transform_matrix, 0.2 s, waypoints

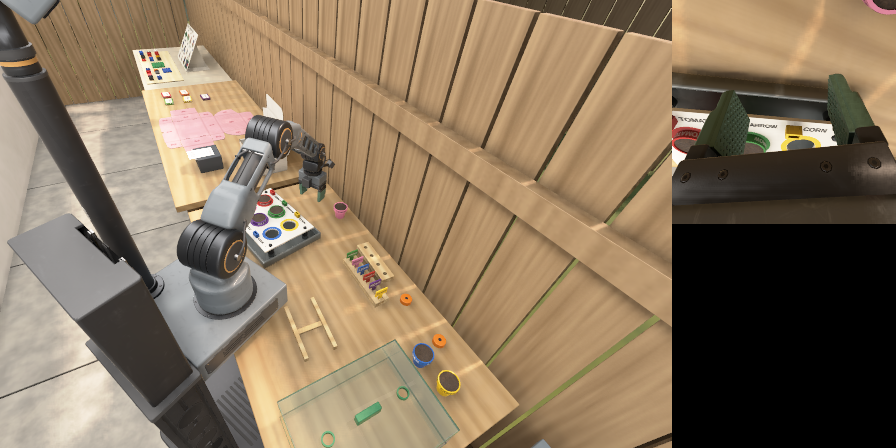R 600 152 913, 0 0 -100, 8 -100 0, 72. Base. Camera -200 -493 1691, 62 40 -67, 59 -80 6
matrix: 0.997 0.081 -0.003 0.600 0.081 -0.997 0.003 0.152 -0.003 -0.003 -1.000 0.913; gripper: 0.072
base: 0.000 0.000 0.000

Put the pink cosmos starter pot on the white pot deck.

matrix: 1.000 0.012 0.005 0.638 0.012 -1.000 -0.001 0.100 0.005 0.001 -1.000 0.910
